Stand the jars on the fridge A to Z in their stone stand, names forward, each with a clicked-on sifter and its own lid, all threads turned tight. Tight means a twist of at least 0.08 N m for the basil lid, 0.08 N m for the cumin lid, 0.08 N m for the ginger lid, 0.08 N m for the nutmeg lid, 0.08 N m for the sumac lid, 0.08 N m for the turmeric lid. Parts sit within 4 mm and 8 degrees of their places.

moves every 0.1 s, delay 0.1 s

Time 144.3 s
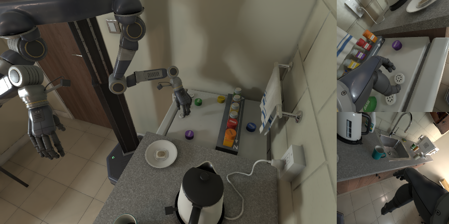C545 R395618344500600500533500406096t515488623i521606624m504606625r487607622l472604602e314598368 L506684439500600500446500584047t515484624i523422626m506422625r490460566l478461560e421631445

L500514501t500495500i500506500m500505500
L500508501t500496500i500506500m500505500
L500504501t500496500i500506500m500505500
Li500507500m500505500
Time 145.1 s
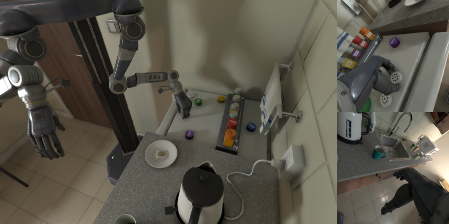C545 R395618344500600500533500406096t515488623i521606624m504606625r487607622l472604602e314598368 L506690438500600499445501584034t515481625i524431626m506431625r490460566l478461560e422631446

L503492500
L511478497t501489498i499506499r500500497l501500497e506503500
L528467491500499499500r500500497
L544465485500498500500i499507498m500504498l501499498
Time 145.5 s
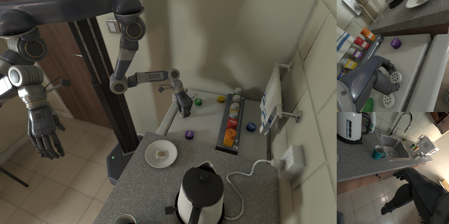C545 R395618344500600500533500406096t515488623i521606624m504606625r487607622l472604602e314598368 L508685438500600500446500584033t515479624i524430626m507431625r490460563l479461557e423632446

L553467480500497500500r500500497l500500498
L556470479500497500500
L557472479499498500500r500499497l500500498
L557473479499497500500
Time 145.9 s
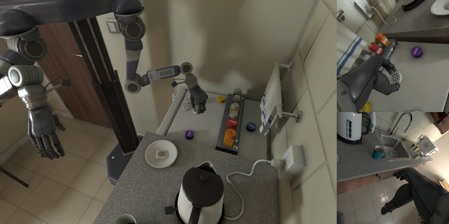C545 R395618344500600500533500406096t515488623i521606624m504606625r487607622l472604602e314598368 L529671429500600501442500582033t515479624i524431626m507432625r490460559l479461554e443638454

L558474478
L557475478500497499500r500499498l500499499
L555478479500497499500
L551483481499497499500e553482501
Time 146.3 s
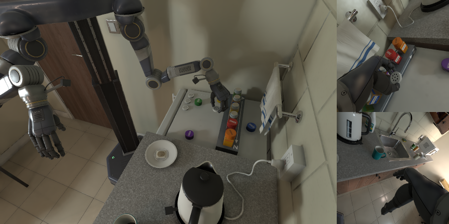C545 R395618344500600500533500406096t515488623i521606624m504606625r487607622l472604602e314598368 L555660419499600501440499580033t515479624i524431626m507432625r490459557l479460552e472636459

L538494486r499498499l500499499
L523505493
L509508497
L502505500
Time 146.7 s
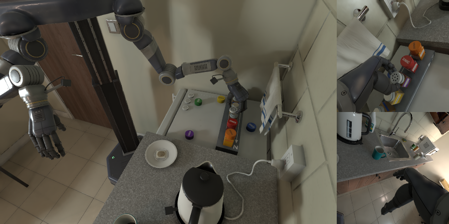C545 R395618344500600500533500406096t515488623i521606624m504606625r487607622l472604602e314598368 L572658413499600500438499578033t515479624i524431626m507432625r490457556l478459551e489630459

hold
hold
hold
hold
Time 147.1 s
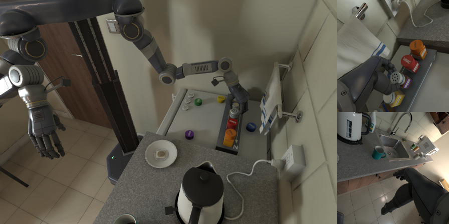C545 R395618344500600500533500406096t515488623i521606624m504606625r487607622l472604602e314598368 L573659412500600500437500578033t515479624i524431626m507432625r490457556l478458551e489630458

hold
L498499501
hold
L498499501
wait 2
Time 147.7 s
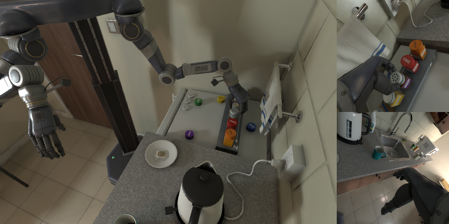C545 R395618344500600500533500406096t515488623i521606624m504606625r487607622l472604602e314598368 L572659412500600500437500578033t515479624i524431626m507432625r490457556l478458551e489630458

L499501501500499500500
L499502500
L499504500
L499506500
L499505501
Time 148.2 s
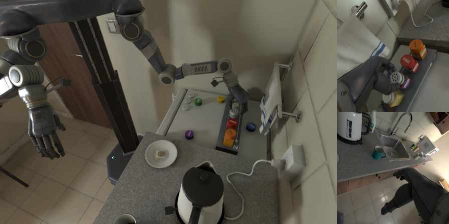C545 R395618344500600500533500406096t515488623i521606624m504606625r487607622l472604602e314598368 L572660412500600500437500577033t515479624i524431626m507432625r490457556l478458551e488631458

L499504501
L499503501
Lt502492499i500504500m499503500
Lt501497500i500502500m500501500
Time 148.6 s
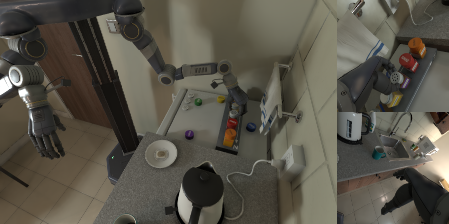C545 R395618344500600500533500406096t515488623i521606624m504606625r487607622l472604602e314598368 L572662412500600500437500577033t515479624i524431626m507432625r490457556l478458551e488631458

Lt500501500i500499500m500499500
L499499501t500502500i500498500m501498500
Lt500503500i500497500m500497500
Lt500504500i500496500m500496500
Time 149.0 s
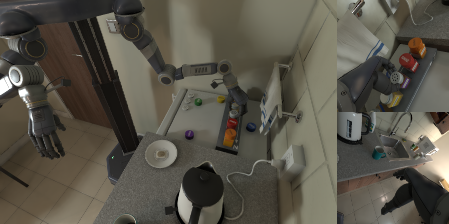C545 R395618344500600500533500406096t515488623i521606624m504606625r487607622l472604602e314598368 L572662412500600500437500577036t515481625i524429626m506430625r490457556l478458551e488631458

Lt500502500i500495500m500495500r500502504l501502502
Lr500501504l501502505
L499497501r500502507l500501504
L499492500t500499500r500500504l500501503
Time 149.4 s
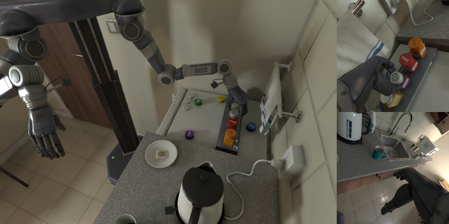C545 R395618344500600500533500406096t515488623i521606624m504606625r487607622l472604602e314598368 L572662412500600500437500577044t515483625i524424626m507425625r490458559l478460553e488631458

L498489503i499500499r500499503l500500502
L494491507r500500502
L490495512r500500502l501500502
L488499514l501501502
